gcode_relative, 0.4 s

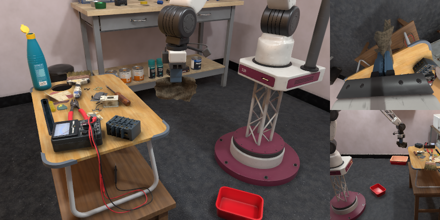R 803 255 827, 1 0 -100, 41 91 0, 4. Camera 1232 986 1155, -41 -78 -47, -88 47 0

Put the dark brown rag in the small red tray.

G91 G1 X-15.5 Y1.5 Z0.2 A0.3 B0.0 C-2.0 S0.0
